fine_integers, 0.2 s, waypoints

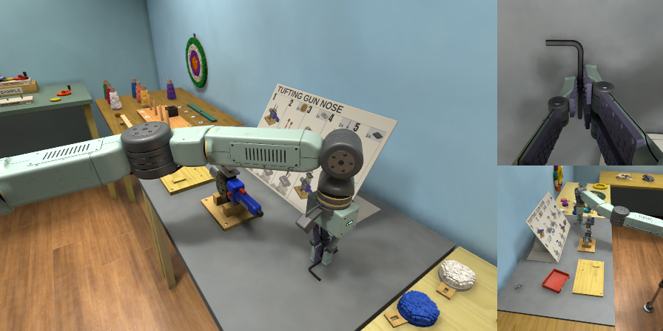R 828 -337 17, 0 -1 -100, -1 100 -1, 6. Base. Camera 462 -591 476, 49 72 -49, 83 -56 0
82771,-33726,1695,-197,31408,-98,597,0,0,0

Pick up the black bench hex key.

82748,-33928,1402,-66,31406,-92,37,7,16,-3
